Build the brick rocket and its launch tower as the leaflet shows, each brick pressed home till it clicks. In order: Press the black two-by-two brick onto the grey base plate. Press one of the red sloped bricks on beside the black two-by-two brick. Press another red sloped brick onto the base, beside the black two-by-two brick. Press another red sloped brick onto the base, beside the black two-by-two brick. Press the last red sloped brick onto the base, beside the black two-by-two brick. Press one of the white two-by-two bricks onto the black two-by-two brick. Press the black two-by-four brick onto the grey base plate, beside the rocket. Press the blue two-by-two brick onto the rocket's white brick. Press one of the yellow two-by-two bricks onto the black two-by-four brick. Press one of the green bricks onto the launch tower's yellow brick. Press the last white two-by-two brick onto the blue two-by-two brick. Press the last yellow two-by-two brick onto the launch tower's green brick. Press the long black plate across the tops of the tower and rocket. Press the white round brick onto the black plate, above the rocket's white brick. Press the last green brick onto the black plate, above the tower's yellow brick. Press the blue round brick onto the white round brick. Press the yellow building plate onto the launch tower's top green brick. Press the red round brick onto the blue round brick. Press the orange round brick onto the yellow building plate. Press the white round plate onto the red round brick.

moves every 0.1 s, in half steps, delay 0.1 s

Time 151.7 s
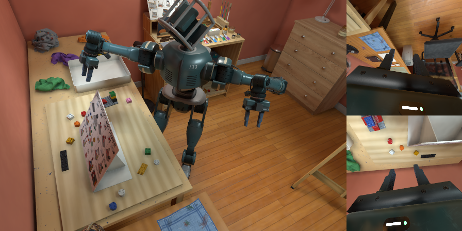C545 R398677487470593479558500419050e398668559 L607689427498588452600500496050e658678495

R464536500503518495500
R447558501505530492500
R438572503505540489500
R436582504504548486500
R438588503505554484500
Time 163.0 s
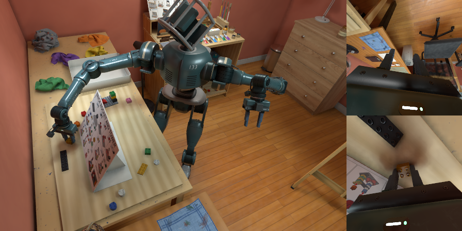C545 R373754444500600500403500523031e399678511 L607689427498588452600500496050e658678495

hold
hold
R500476504500498500500
R499452513500496500500
R493440536500490500500
R490438560500484500500
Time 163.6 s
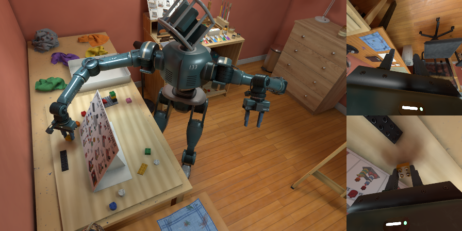C545 R373747446500600500402500520031e398676514 L607689427498588452600500496050e658678495

R492442576500480500500
R494448582501478498500
R503450583501478498500
R516448582501478498500
R530448579501478498500
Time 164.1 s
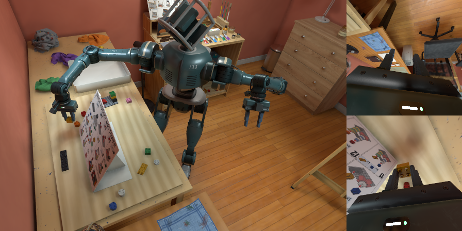C545 R372732467500600499400500501031e394670536 L607689427498588452600500496050e658678495

R539450575501478498500
R543456566501482498500
R544464557501484498500
R537482543501490498500
R525496531501496498500
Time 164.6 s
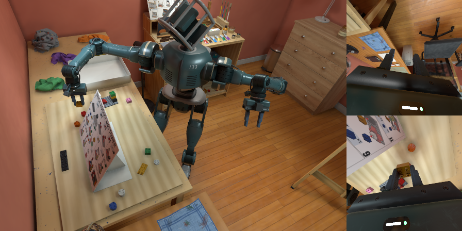C545 R383720485500600499401500484031e397669558 L607689427498588452600500496050e658678495

R514502516501498498500
hold
hold
hold
B496502500
B485506499
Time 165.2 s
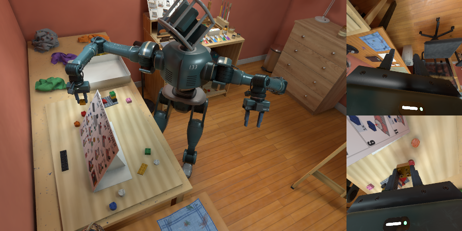C545 R385720488501600500402501482031e399669562 L607689427498588452600500496050e658678495

B470512499
R502496504499500502500 B459516499
B457518499
B464515498
B478509499
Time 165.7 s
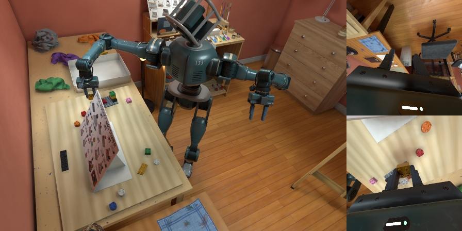C545 R396720502500600500401500483031e410669576 L618689440498588452600500495050e669678508

hold
hold
hold
hold
hold
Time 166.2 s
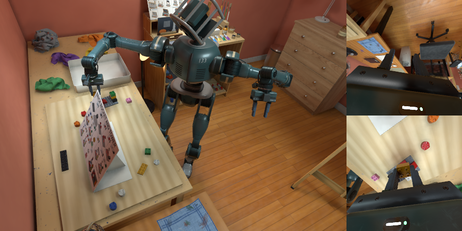C545 R399720506500600500401500483031e413669580 L621689444498588452600500495050e673678513

hold
hold
R511506519500494500500
R523510538500486500500
R533516557500478500500
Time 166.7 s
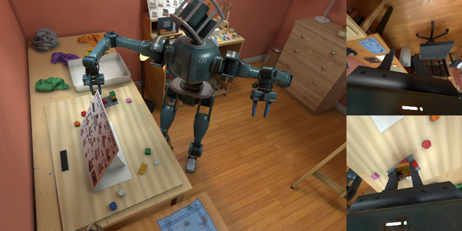C545 R401721509500600500402500480031e414669582 L621689444498588453600500495050e673678513

R538520567500472500500
R538520570501470498500
R538520570501470498500e541502569
R539522565499472497500
R534524558499476497500
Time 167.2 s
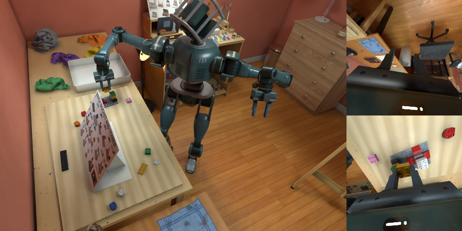C545 R411726527500600500411500455031e423668600 L621689445498588452600500495050e673678513

R524526544500484500500
R513526528500490500500
R507524514
R502522504
R500514500
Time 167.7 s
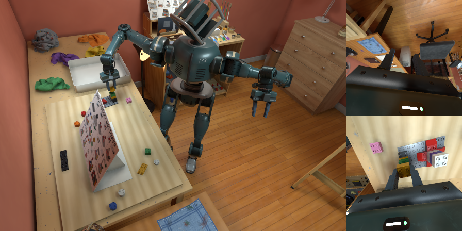C545 R416733536502600500416501445031e431667609 L621689445498588452600500495050e673678513

hold
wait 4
R499500497
hold
hold
hold
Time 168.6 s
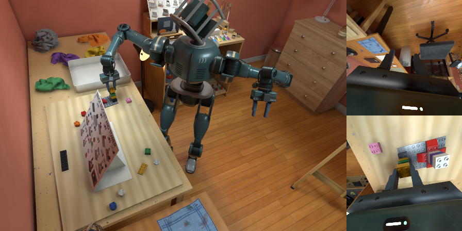C545 R416734535501600499416501445031e431667608 L621689445498588452600500495050e673678513

R499502502502500501500
R496506502
R499508502
R499508502
R500508500
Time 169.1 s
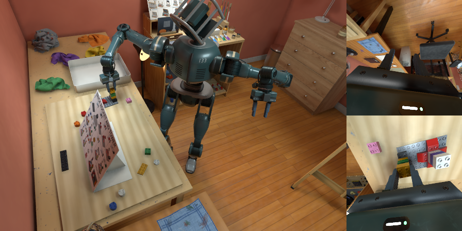C545 R416735536501600500416501445031e430667608 L621689445498588452600500495050e673678513

R500508500
R500510500e498506496
R500512500e498508496
R502516501
R501520503
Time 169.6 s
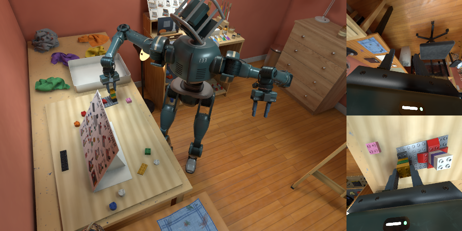C545 R416736536501600500416501445031e430667608 L621689445498588452600500495050e673678513

R501520503503500499500
R501510503
R499506502
R500500500500500500500
hold
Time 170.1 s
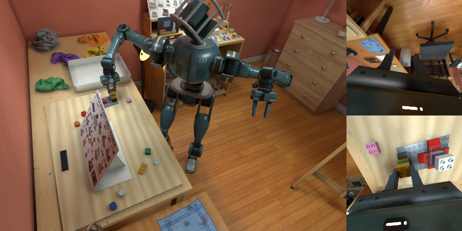C545 R416738536501600500416501445031e430667608 L621689445498588452600500495050e673678513

hold
hold
R500500500500500500512
hold
hold
hold
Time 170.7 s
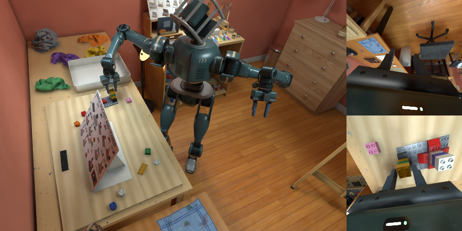C545 R416738536501600500416501445043e430667608 L621689445498588452600500495050e673678513

R500486500
R500460500
R484448488497506498507
R458450469492518495500
R438464453487524491500e474512474
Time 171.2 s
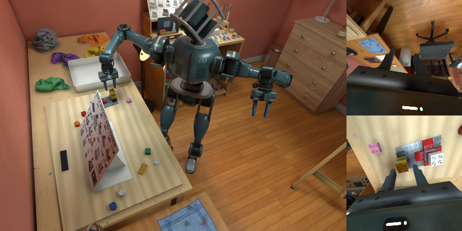C545 R413729534502600498414501448049e430667608 L621689445498588452600500495050e673678513

R429482447482528491500e474516467
R429492447481530493500
R431496449482530495500
R433496450482528495500
R433496450481528497500
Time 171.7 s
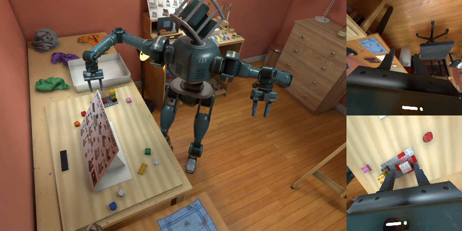C545 R394725520506598481404501473050e423669599 L621689445498588452600500495050e673678513

R431498449479530499500
R426498448479530499500
R426498448481528500500
R426498448483526501500
R437504457487520501500
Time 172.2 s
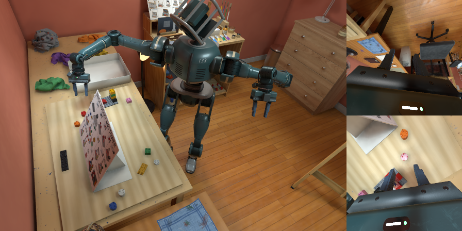C545 R375724506501593463400501499050e417670589 L621689445498588452600500495050e673678513

R456514469492512502500
R473516483496506502500
hold
R498502499
hold
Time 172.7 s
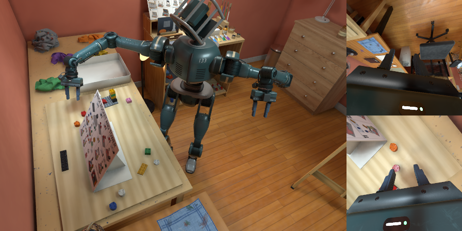C545 R366727500497591458400500508050e414669582 L621689445498588452600500495050e673678513

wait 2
B500499501
B501497508
B501492521
B501485537
B501480551
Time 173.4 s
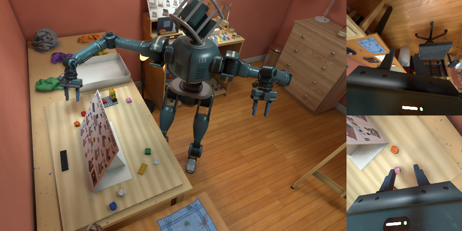C545 R366727495498591458400500505050e412669578 L623689447499588452600500498050e672678516

B502476560
B503474566
B503472571
B503472571
B503474566
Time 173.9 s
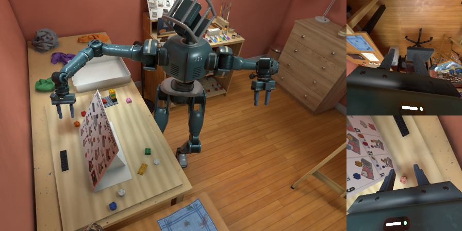C545 R371727458508591459402500482050e396669549 L631689469510588453598500521050e663678548

B503477558
B502482547
B501487534
B500493519
hold
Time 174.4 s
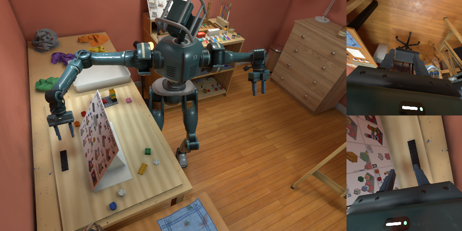C545 R381727426516591461407500462050e387669521 L634689490519588456592500540050e650678574

hold
hold
hold
hold
R491520484
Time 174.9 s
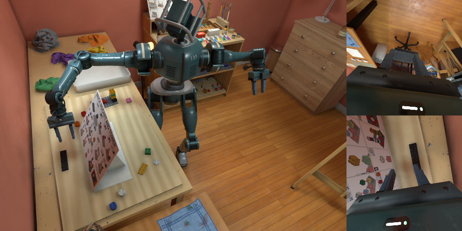C545 R382727425516591461408500461050e387669519 L634689491520588457591500541050e649678575

R478540466
R471558454
R469562451
R474554460
R482540473498500501500
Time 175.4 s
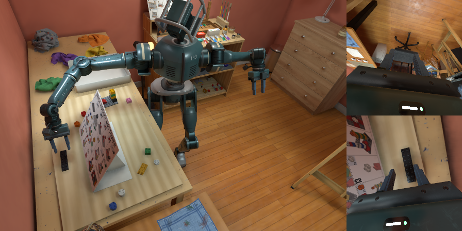C545 R376739415517591462408501461050e390671506 L634689491520588457591500541050e649678575

R490522487
hold
hold
hold
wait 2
R501500502
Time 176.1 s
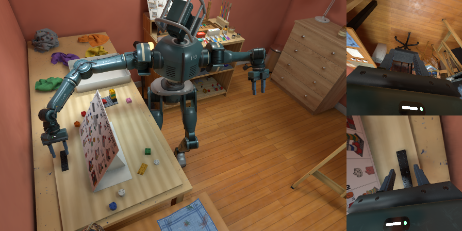C545 R374743412516591461408500461050e392672501 L634689491520588457591500541050e649678575

hold
hold
hold
R504526500
R506550499499500498495
R503552498
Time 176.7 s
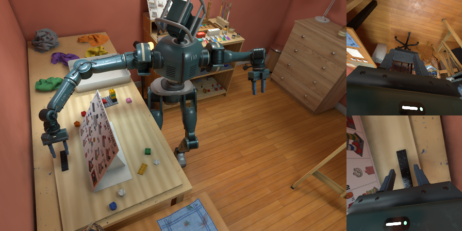C545 R374745413516591461408500461050e392672501 L634689491520588457591500541050e649678575

R500538500498500501497
R502524499
R500514500
hold
hold
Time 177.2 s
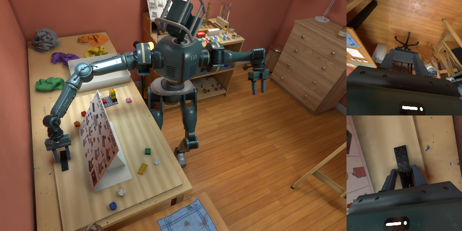C545 R375754412517590460408500461043e393675498 L634689491520588457591500541050e649678575

hold
R500506500500500500460
R500506500500500500460
R498506501501500502460
hold
hold
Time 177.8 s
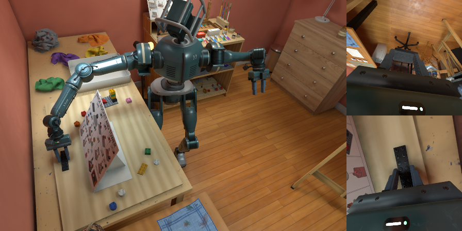C545 R375754412517590460408500461031e393675498 L634689491520588457591500541050e649678575

hold
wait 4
R499480505500502500500
R496456516500506500500
R487442540500514500500
R480446565502520499500
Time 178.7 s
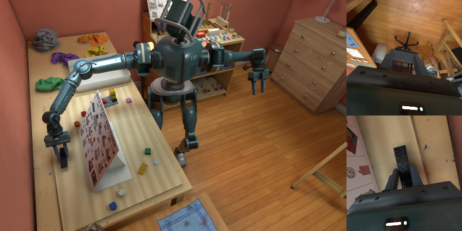C545 R374748415515590459407500464031e391673502 L634689491520588457591500541050e649678575

R474456582501522497500
R473462588499524498500
R471466589502528499500e491488600
R473466588502528499500e500492591
R471468589502530499500e506488589
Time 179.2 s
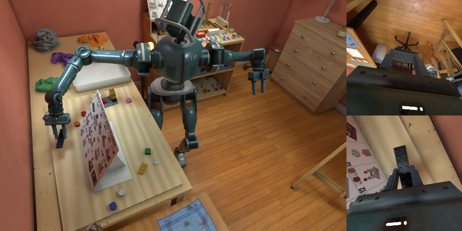C545 R367737438505590457401500488031e387668528 L634689491520588457591500541050e649678575

R471468589502530499500e512486588
R471466589502528499500e517480580
R471466589502528499500e521478576
R474466590502526499500e526482575
R473466588500524500500e529486573
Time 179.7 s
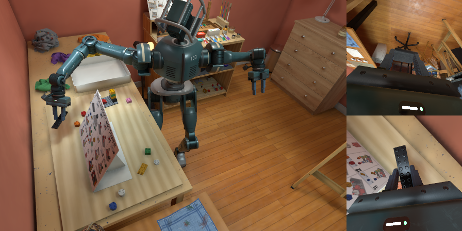C545 R359727462494591458401500515031e390663551 L634689491520588457591500541050e649678575

R474474582500522500500
R476480574500518500500
R482490557502512499500
R488502539
R493506520
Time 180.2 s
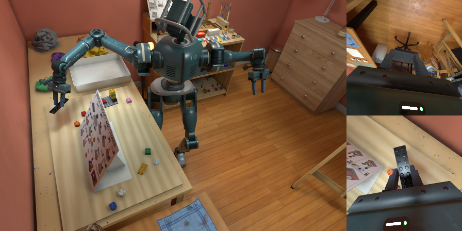C545 R353722481487591460405501531031e398660567 L634689491520588457591500541050e649678575

hold
hold
hold
B501501498
B503504495
B507508489
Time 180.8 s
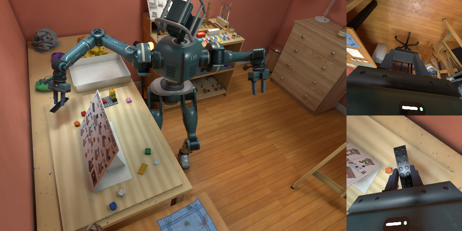C545 R353722484487591460405501532031e399660568 L634689490519588456591500541050e649678575

R502500499 B512513483
B516517478
B519520473
B522523468
B525527464
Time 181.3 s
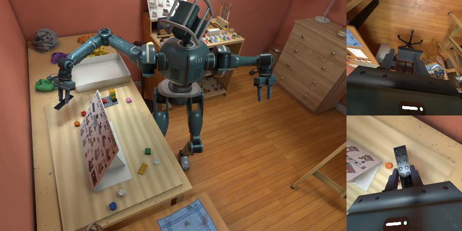C545 R358722490484591461408501539031e408660571 L639689475516588455594500533050e659678560

B527529460
B530531457
B532533453
B533535452
B535536450
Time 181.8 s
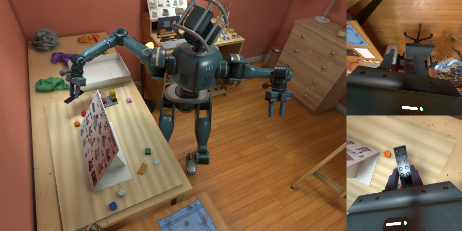C545 R369723504478591464415501553031e431660575 L644689443508588453598500518050e677678525

B535536450
B535536450
B535536450
B534535452
B532533454
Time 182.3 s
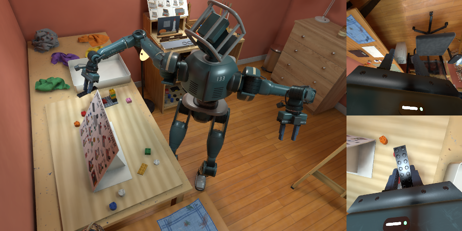C545 R385722516472591469427501568031e459660574 L643689404499588452600500499050e691678479

B530531456
B528529459
B525527463
B522524468
B519520473
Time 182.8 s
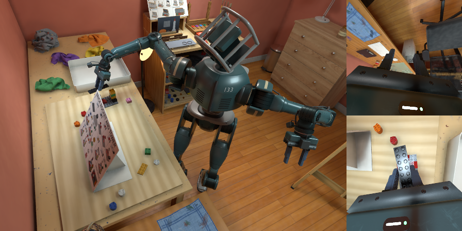C545 R399722524467591474439500579031e483660570 L637689374492588453599500483050e696678438

B515516478
B512513482
B508509488
B504504494
hold
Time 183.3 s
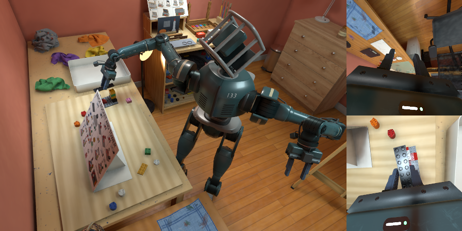C545 R406722527465591476444500583031e494660566 L633689360489588454597500476050e696678418

hold
hold
hold
hold
hold
R498510506
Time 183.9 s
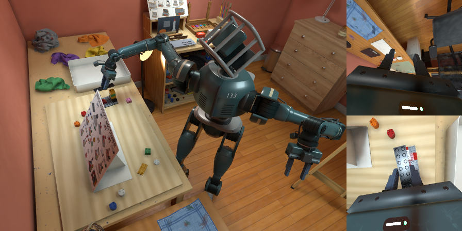C545 R406722527465591476444501583031e494660566 L632689360489588454597500476050e696678417

R494522509500502500500
R494524509
R495520507500502500500
R499520504
R499520502
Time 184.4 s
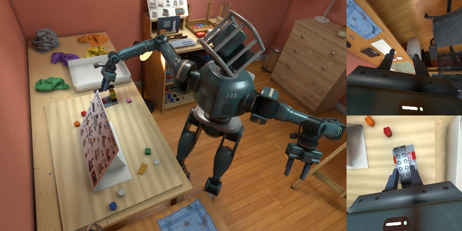C545 R405727529465591477445501584031e493661566 L632689360489588454597500476050e696678417

R500514500
hold
hold
hold
R503504499499500504500
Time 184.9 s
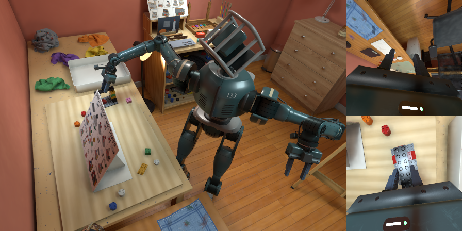C545 R405730529465591477445501584031e492662566 L632689360489588454597500476050e696678417

R505508498498500506500
R504510500498502506500
R502508501
R500508500500500500500
R500510500
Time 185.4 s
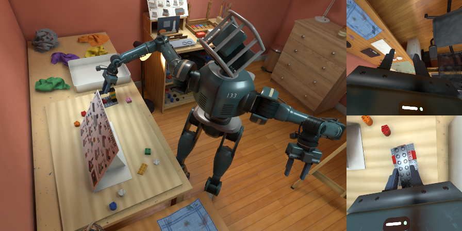C545 R405732529462589476446500584031e494662567 L632689360489588454597500476050e696678417

R500514500
R500518500
R503528499501500496500
R503536499503500493500
hold
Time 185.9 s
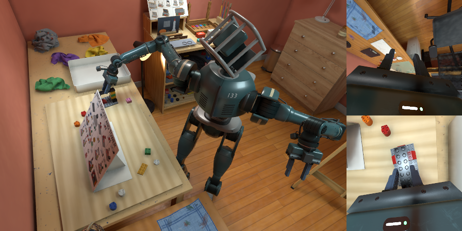C545 R405732529461589476446499584031e494662566 L633689360488588454597500476050e696678417

hold
R500518500500500496500e498508499
R500508500499500497500e502508501
R500506500e502504501
hold
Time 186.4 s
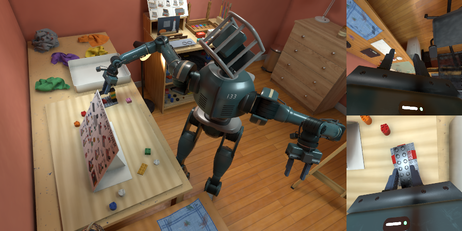C545 R405733529462589476446500584031e494663566 L632689360489588454597500476050e696679417

hold
R500504500
R500500500501500498510
R500500500501500498506
hold
hold
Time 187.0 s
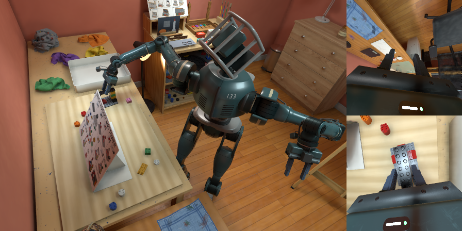C545 R405733529463590476446500584037e494663566 L632689360489588454597500476050e696679417

hold
R500498500
R500496500
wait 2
R500500500500500500463
hold
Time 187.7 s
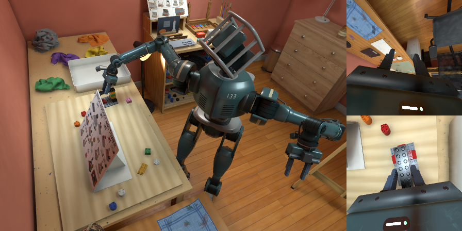C545 R405733529463590476446500584037e494663566 L632689360489588454597500476050e696679417

hold
hold
hold
hold
R500496500
R500494500
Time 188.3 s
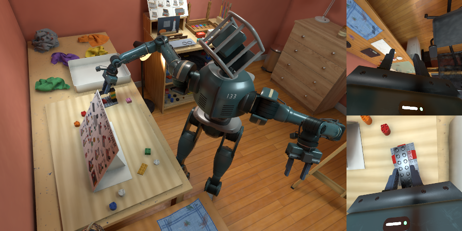C545 R405732529463590476446500584031e494663566 L632689360489588454597500476050e696679417

R497494501502498501500
R495496502
hold
R500502500
R501506498
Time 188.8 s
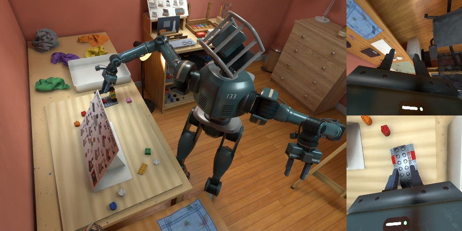C545 R405731529463590476445499584031e494662566 L632689360489588454597500476050e696679417

R500510500
R500512500
R500514500
R503522499503498497500
R503530499505498493500
